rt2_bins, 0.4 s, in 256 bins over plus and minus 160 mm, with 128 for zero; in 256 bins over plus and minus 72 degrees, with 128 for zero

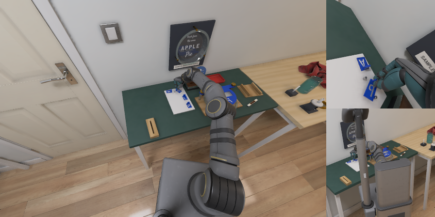R 680 157 831, 0 0 -100, 73 68 0, 1, tips 12 30 105, 19 42 106, 6 45 105. Base. Camera 14 169 1461, 59 8 -80, 13 -99 0

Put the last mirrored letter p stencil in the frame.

0 127 128 140 128 128 128 255 128 128 128 128 128 128 128 128 128 128 128 128
